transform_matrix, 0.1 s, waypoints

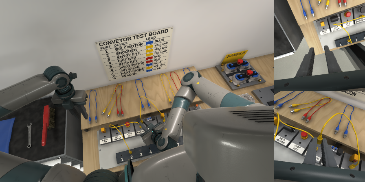R 386 69 1026, 72 26 -65, 34 -94 0, 14. L 427 362 1210, -16 3 -99, -17 -99 0, 30. Base. Camera 78 122 1861, 54 -7 -84, -23 -97 -6
right matrix: 0.609 0.337 0.718 0.386 0.218 -0.942 0.256 0.069 0.762 0.001 -0.647 1.026; gripper: 0.014
left matrix: 0.973 -0.170 -0.159 0.427 -0.167 -0.986 0.028 0.362 -0.162 0.000 -0.987 1.210; gripper: 0.030
base: 0.000 0.000 0.000

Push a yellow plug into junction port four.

right matrix: 0.596 0.333 0.730 0.379 0.212 -0.943 0.257 0.069 0.774 0.001 -0.633 1.023; gripper: 0.000
left matrix: 0.972 -0.176 -0.156 0.428 -0.174 -0.984 0.026 0.361 -0.159 0.002 -0.987 1.209
